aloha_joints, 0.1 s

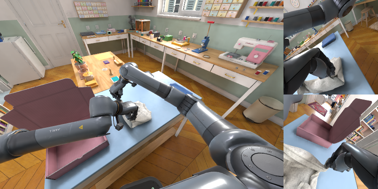R joints 58 29 -41 86 82 -80 -38, 592 19 129, 1 -2 -100, -4 100 -2, 0, tips 10 48 122, 23 43 122, 6 46 63, -14 43 56. L joints 56 55 -68 137 45 -56 40, 426 -47 133, 4 -9 -100, -53 84 -9, 0, tips 15 -39 124, 24 -49 124, 6 -52 125, -13 -48 121. Torso joints 578. Base. Head -14 43. Camera 131 -21 579, 71 -18 -68, -25 -97 0
[0.977, 0.964, -1.192, 2.385, 0.791, -0.974, 0.707, 0.00, 0.015, -0.039, 0.124, 0.024, -0.049, 0.124, 0.006, -0.052, 0.125, -0.013, -0.048, 0.121, 1.006, 0.504, -0.721, 1.497, 1.439, -1.392, -0.660, 0.00, 0.010, 0.048, 0.122, 0.023, 0.043, 0.122, 0.006, 0.046, 0.063, -0.014, 0.043, 0.056, 0.578, 0.000, 0.000, 0.000, -0.250, 0.750]

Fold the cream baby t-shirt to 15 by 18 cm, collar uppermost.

[1.018, 0.887, -1.200, 2.331, 0.788, -0.998, 0.726, 0.00, 0.020, -0.069, 0.111, 0.022, -0.034, 0.117, 0.006, -0.042, 0.120, -0.012, -0.048, 0.121, 1.006, 0.531, -0.694, 1.477, 1.468, -1.414, -0.691, 0.00, 0.019, 0.064, 0.115, 0.022, 0.029, 0.114, 0.006, 0.045, 0.063, -0.013, 0.043, 0.056, 0.578, 0.000, 0.000, 0.000, -0.248, 0.749]
